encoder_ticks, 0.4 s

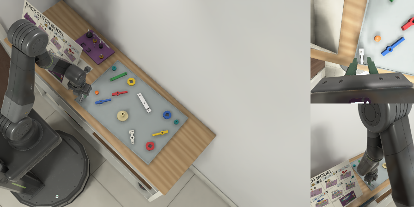R joints -8 40 117 0 24 -14, 403 -21 909, 0 0 -100, 37 -93 0, 30. Torso joints 539. Base. Camera 96 -619 2376, 35 18 -92, 67 -73 11
1963,2500,3374,2044,2318,1888,30,539,0,0,2048

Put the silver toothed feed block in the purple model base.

1960,2525,3372,2043,2295,1908,30,539,0,0,2048
